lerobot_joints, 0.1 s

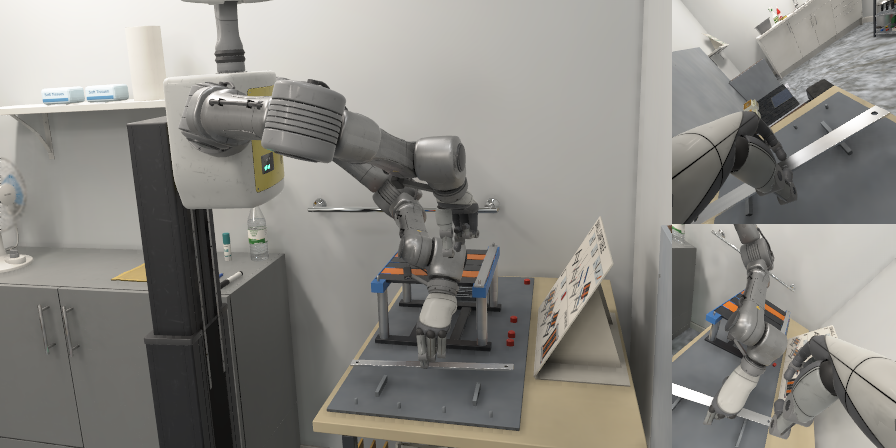R joints 71 69 -84 129 77 -36 4, 529 -138 311, 0 0 -100, 28 96 0, 19, tips 16 26 122, 17 76 123, 7 47 80, -11 43 71. L joints 46 19 -76 93 65 -49 -22, 467 -108 60, -7 1 -100, 11 99 0, 6, tips 17 -35 122, 18 -67 124, 7 -48 72, -11 -45 64. Torso joints 905. Base. Camera 578 -1435 687, -21 95 -23, 98 20 -6
{"right_j1.pos": 71.5, "right_j2.pos": 69.0, "right_j3.pos": -84.4, "right_j4.pos": 129.0, "right_j5.pos": 77.0, "right_j6.pos": -36.4, "right_j7.pos": 3.6, "right_grip.pos": 18, "right_thumb_x.pos": 15.8, "right_thumb_y.pos": 26.4, "right_thumb_z.pos": 121.7, "right_index_x.pos": 17.2, "right_index_y.pos": 75.6, "right_index_z.pos": 123.3, "right_middle_x.pos": 6.9, "right_middle_y.pos": 47.3, "right_middle_z.pos": 80.0, "right_ring_x.pos": -10.9, "right_ring_y.pos": 43.4, "right_ring_z.pos": 71.2, "left_j1.pos": 45.6, "left_j2.pos": 19.5, "left_j3.pos": -75.9, "left_j4.pos": 92.5, "left_j5.pos": 64.6, "left_j6.pos": -49.3, "left_j7.pos": -21.7, "left_grip.pos": 6, "left_thumb_x.pos": 17.1, "left_thumb_y.pos": -35.3, "left_thumb_z.pos": 122.4, "left_index_x.pos": 18.2, "left_index_y.pos": -66.7, "left_index_z.pos": 124.1, "left_middle_x.pos": 6.7, "left_middle_y.pos": -47.8, "left_middle_z.pos": 72.2, "left_ring_x.pos": -10.9, "left_ring_y.pos": -45.0, "left_ring_z.pos": 63.8, "t1.pos": 904.6, "forward.pos": 0.0, "left.pos": 0.0, "turn_left.pos": 0.0}

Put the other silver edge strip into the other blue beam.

{"right_j1.pos": 71.5, "right_j2.pos": 69.0, "right_j3.pos": -84.4, "right_j4.pos": 129.0, "right_j5.pos": 77.0, "right_j6.pos": -36.4, "right_j7.pos": 3.5, "right_grip.pos": 18, "right_thumb_x.pos": 15.9, "right_thumb_y.pos": 26.3, "right_thumb_z.pos": 121.7, "right_index_x.pos": 17.1, "right_index_y.pos": 76.0, "right_index_z.pos": 123.3, "right_middle_x.pos": 6.9, "right_middle_y.pos": 47.4, "right_middle_z.pos": 80.2, "right_ring_x.pos": -10.9, "right_ring_y.pos": 43.6, "right_ring_z.pos": 70.7, "left_j1.pos": 45.9, "left_j2.pos": 19.7, "left_j3.pos": -75.7, "left_j4.pos": 93.2, "left_j5.pos": 64.8, "left_j6.pos": -49.8, "left_j7.pos": -21.2, "left_grip.pos": 0, "left_thumb_x.pos": 17.1, "left_thumb_y.pos": -45.2, "left_thumb_z.pos": 118.3, "left_index_x.pos": 20.2, "left_index_y.pos": -55.8, "left_index_z.pos": 119.1, "left_middle_x.pos": 6.6, "left_middle_y.pos": -47.8, "left_middle_z.pos": 70.2, "left_ring_x.pos": -10.9, "left_ring_y.pos": -46.0, "left_ring_z.pos": 61.8, "t1.pos": 904.6, "forward.pos": 0.0, "left.pos": -0.1, "turn_left.pos": 0.0}
